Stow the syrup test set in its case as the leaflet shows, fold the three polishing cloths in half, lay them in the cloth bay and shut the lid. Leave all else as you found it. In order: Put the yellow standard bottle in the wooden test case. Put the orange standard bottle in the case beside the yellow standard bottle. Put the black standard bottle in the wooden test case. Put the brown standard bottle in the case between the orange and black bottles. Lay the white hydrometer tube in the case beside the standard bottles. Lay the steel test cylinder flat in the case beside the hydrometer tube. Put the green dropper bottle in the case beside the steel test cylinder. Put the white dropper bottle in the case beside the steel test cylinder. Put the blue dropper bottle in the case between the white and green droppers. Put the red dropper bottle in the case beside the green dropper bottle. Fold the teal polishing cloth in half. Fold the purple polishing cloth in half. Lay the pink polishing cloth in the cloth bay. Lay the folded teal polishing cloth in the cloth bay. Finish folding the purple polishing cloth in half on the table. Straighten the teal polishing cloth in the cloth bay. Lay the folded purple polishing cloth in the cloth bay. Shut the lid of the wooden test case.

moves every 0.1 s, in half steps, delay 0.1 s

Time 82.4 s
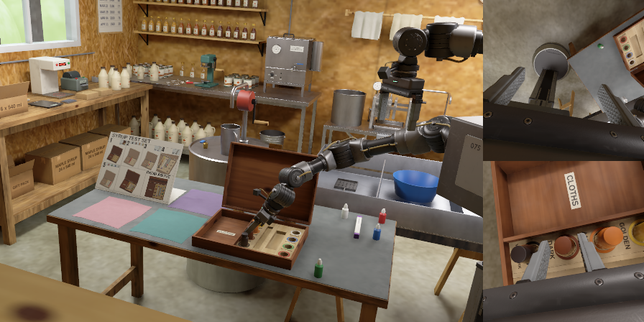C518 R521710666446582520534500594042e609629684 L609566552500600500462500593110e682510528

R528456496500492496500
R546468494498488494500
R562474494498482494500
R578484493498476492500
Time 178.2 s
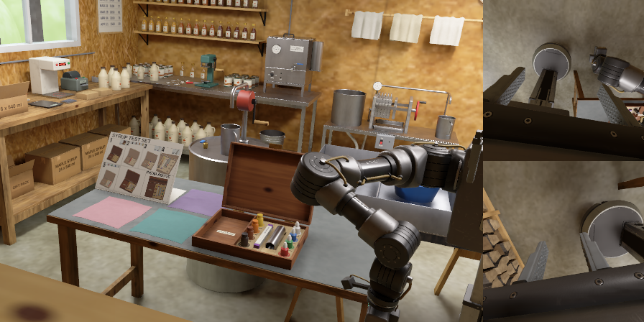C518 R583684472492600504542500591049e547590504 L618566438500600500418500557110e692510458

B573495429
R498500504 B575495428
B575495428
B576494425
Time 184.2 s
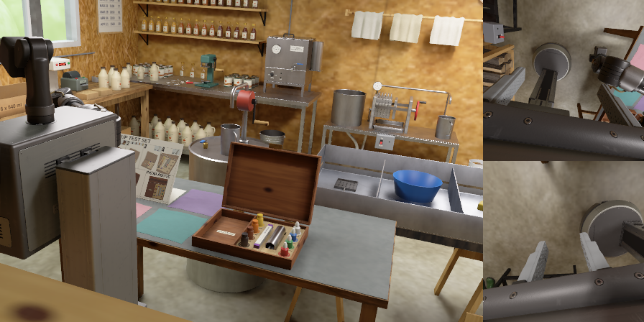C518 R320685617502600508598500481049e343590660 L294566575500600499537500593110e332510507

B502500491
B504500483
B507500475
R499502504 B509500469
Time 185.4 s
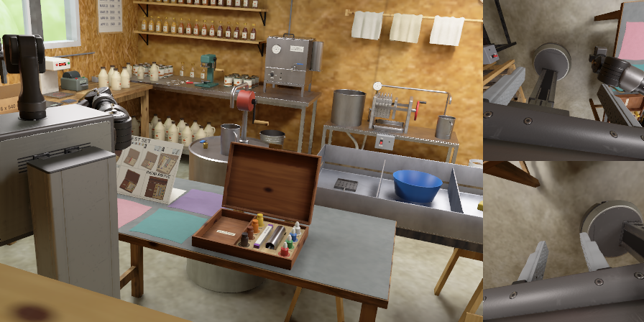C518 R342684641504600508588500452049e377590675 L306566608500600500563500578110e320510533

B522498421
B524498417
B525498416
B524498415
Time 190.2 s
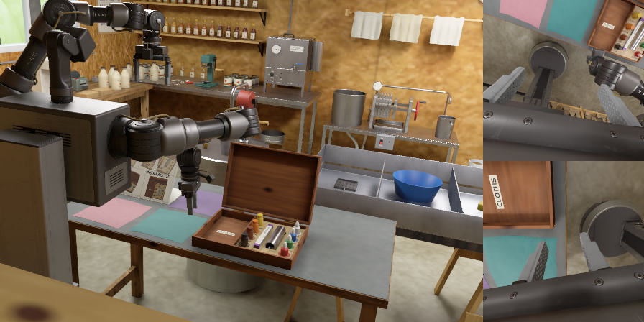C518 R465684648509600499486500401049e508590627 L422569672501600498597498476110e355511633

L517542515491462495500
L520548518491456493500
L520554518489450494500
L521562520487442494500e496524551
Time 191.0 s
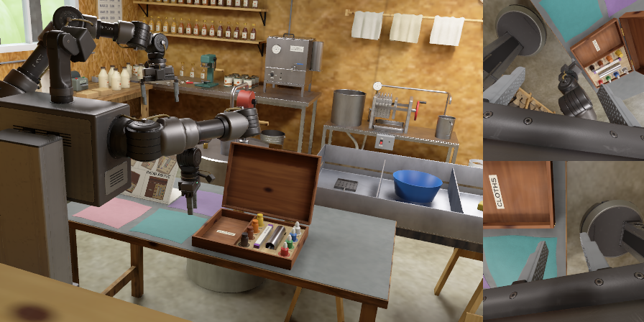C518 R465685648509600499486500401049e508590627 L429588678512599489593493537110e356520652

L515586518477418501500
L513590516475414503500e492556568
L510592515474410506500e491560566
L507592512474410506500e491564564
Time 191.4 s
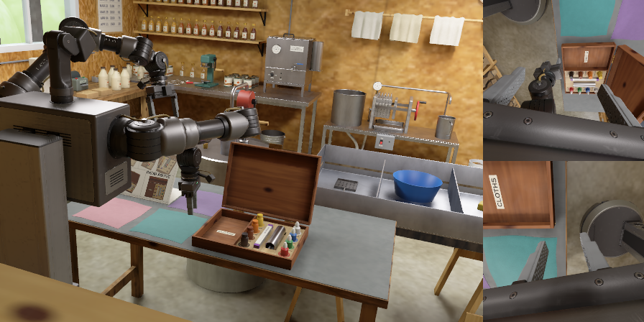C518 R465685648509600499486500401049e508590627 L433607682521596483553504585110e355531666

L504596509473406508500
L498598507472404511500
L494598507470404512500
L491596504469406514500
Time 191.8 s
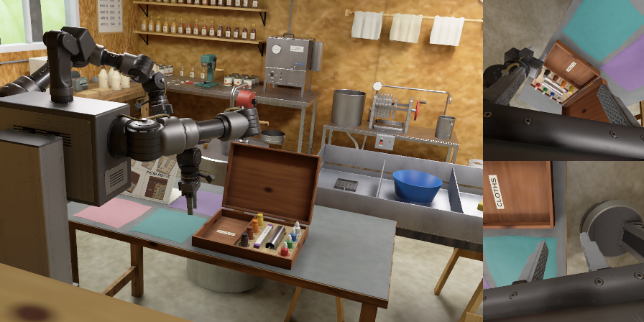C518 R465685648509600499486500401049e508590627 L434626684528594481492522597110e353545679

L486596503469404514500
L483596500470404516500
L478594500472406517500e479596540
L473592498472410517500e479596534
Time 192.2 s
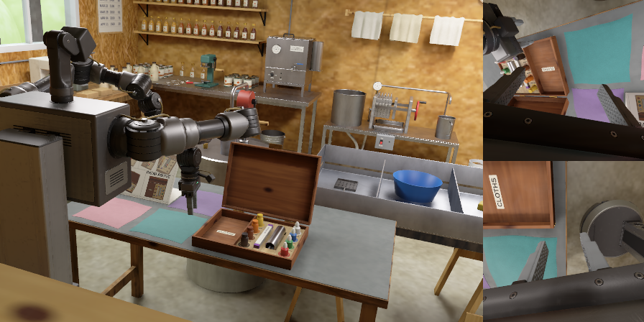C518 R465685648509600499486500401049e508590627 L432646685531593480433537564110e349563689

L471590496474412517500e477596528
L468586495475414518500e476590522
L467580492477416518500e475588518
L465576492479418517500e475584512
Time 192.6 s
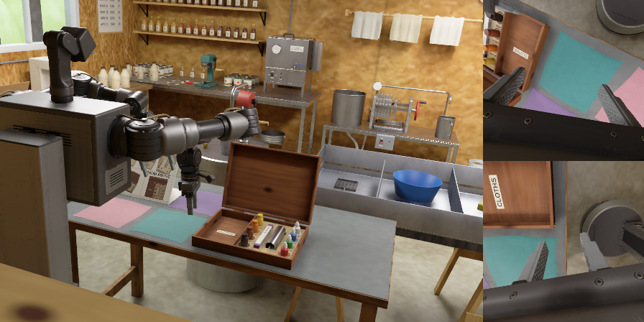C518 R465685648509600499486500401049e508590627 L426664685532593482406533507110e345582695

L464572490481424516500e475580508
L462568491482428515500e474580504
L464564490484434513500e475574501
L464560490485438512500e476568499
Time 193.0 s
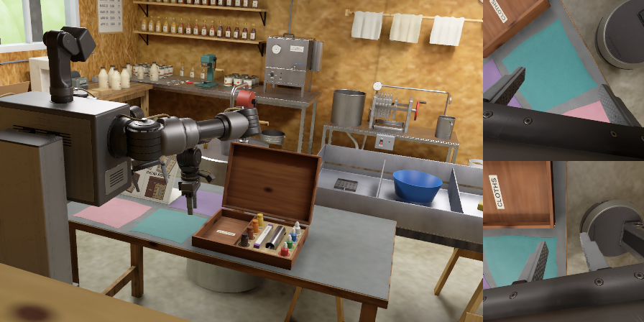C518 R465684648509600499486500401049e508590627 L419678683530594486414520453110e340598697

L467552492487444511500e477560496
L467546492489448511500e481554495
L469540493491454510500e481546495
L474534493492460507500e484542493
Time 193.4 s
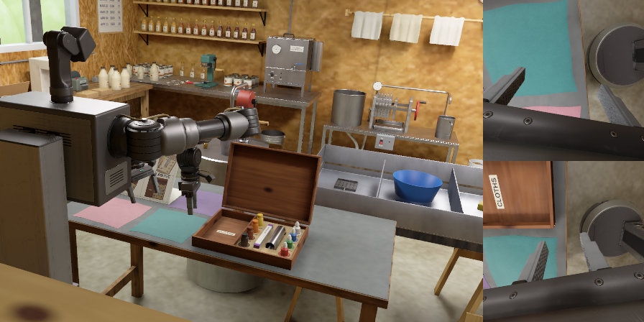C518 R465684648509600499486500401049e508590627 L412689681527596488439508421110e335611696

L478530494494466507500e484538493
L481524495496474506500e489530494
L485518495498480505500
L490512497497486503500
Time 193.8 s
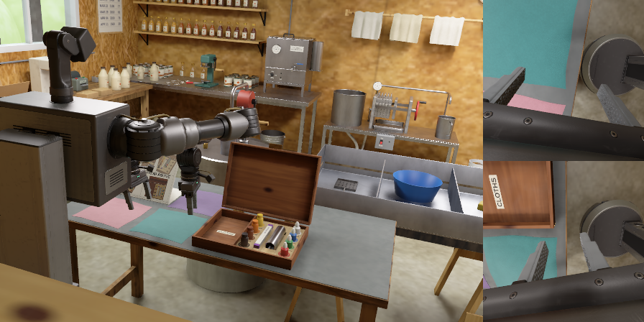C518 R465685648509600499486500401049e508590627 L408695680525596491459502409110e332618695

hold
L497502499
hold
hold
L500500500
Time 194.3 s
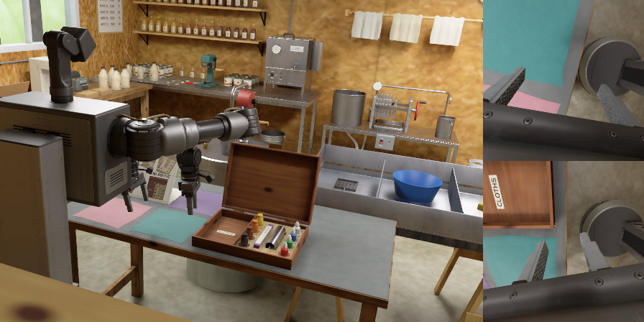C518 R465685648509600499486500401049e508590627 L406697680524597491465500406110e331620695

R496502501501500502500
R483508511502502506500e500518500
R466518524503506514500e504544494
R450530537505508524500e505564490
R444536548507512529500e506576483
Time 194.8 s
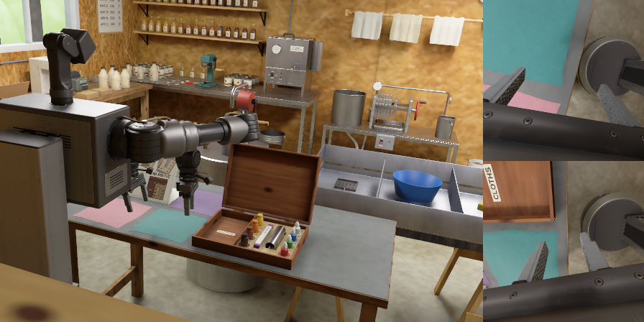C518 R460687651502600500483500401049e509594627 L406697680524597491465500406110e331621695

R444540550508518531500e504590477
R454536548507520529500e505590470
R469532542506520526500e503580469
R483526533505518519500e502564471
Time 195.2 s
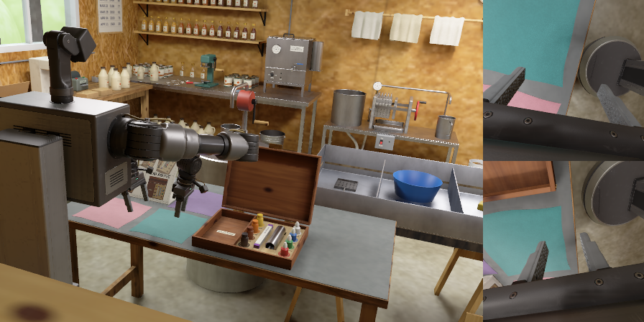C518 R450694661483598505472500404049e509610623 L407697680524597491465500406110e331620695

R491516521505512513500e504540477
Re505518485
hold
R500500500
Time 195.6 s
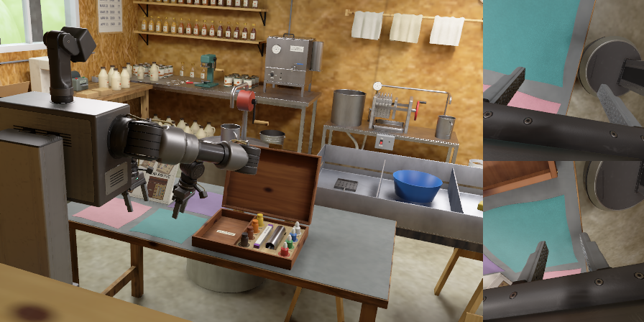C518 R449697664476597509466500406049e510619619 L407697680524597491465500406110e331620695

hold
hold
B503500500
B512500500
B525500500
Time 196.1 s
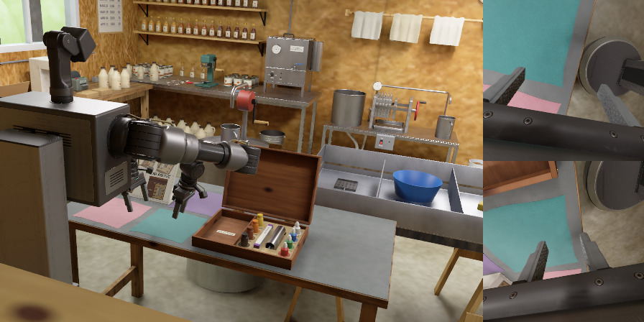C518 R449697664476597509466500406049e510619619 L407697680524597491465500406110e331620695

B539500500
B550500501
B558500501
B562500501
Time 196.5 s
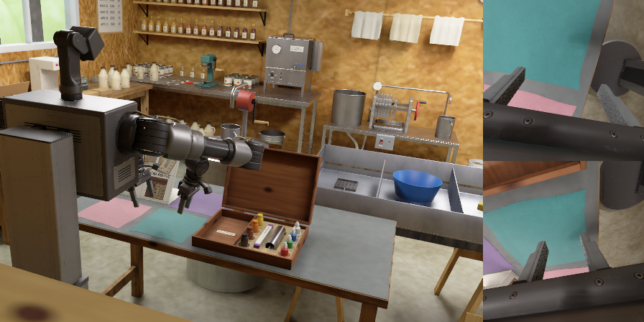C518 R453697678476597509465501406049e515619633 L411697693524597491465500406110e336620709

B562500500
B558500500
B549500500
B540500500
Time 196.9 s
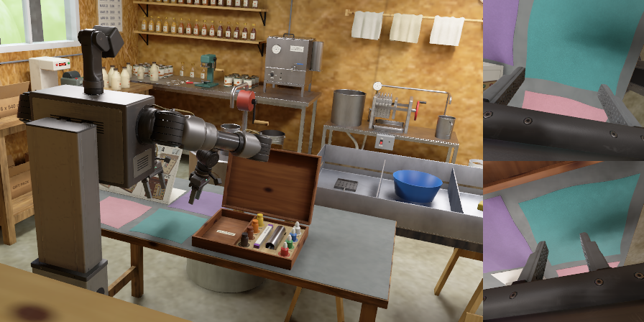C518 R462697703476597509465500406049e523619657 L420697718524597491465500406110e344620733

B526500500
B512500500
hold
hold
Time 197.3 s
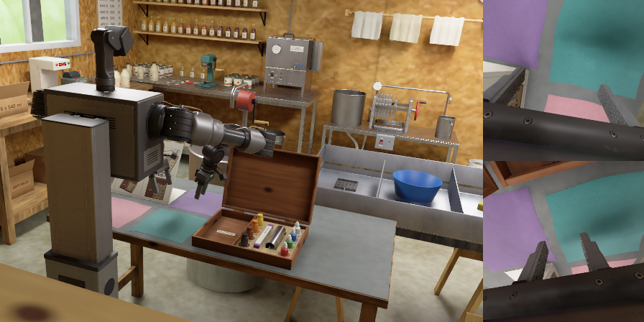C518 R466698715475597509466500406049e526619669 L424698731524597490465499406110e348620745

hold
hold
hold
hold
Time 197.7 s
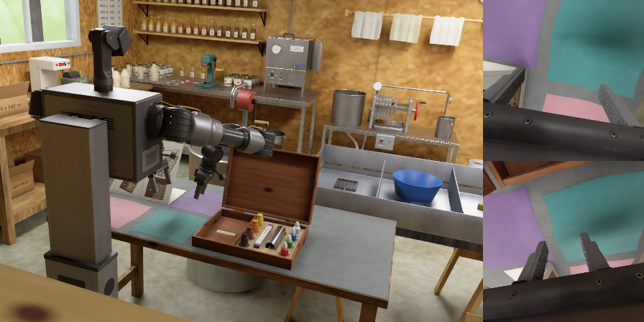C518 R465697713476597509466500406049e526619668 L423697729524597491465500406110e348620744

hold
hold
R499502498 L499502498500500500497
R501510502499500498500 L501510502501500502488
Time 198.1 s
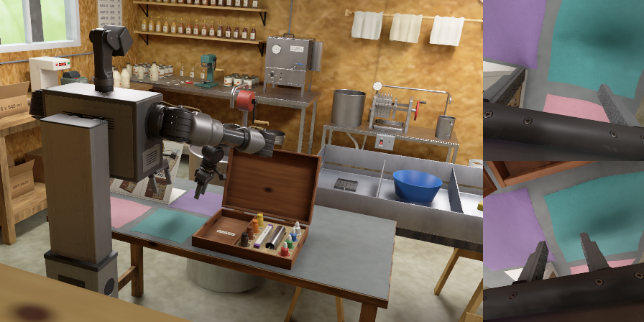C518 R465697714476597509465500406049e526619668 L423697729524597491465500406110e348620744

R501518502499500496500 L501518502501500504500
R500524500498500494497 L500524500501500504482
R499530498498500494500 L499530498502500506500
R499538498497500493500 L497538499503500507485
